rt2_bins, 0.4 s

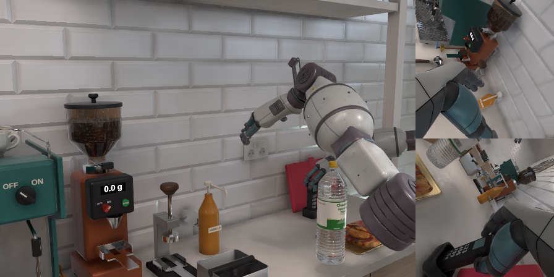R 903 -62 152, 40 31 -86, -20 95 25, 46, tips 21 24 153, 29 91 155, 6 90 154. L 611 520 501, 70 -48 -52, -31 -87 39, 119, tips 21 13 152, 30 -130 154, 6 -130 154. Camera -351 1409 668, 81 -57 -15, -57 -82 -1

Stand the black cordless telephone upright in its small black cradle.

0 128 128 127 128 128 128 157 127 117 129 128 135 129 128 132 129 128 128 128 128 128 128 0 128 128 128 128 128 128 128 128 128
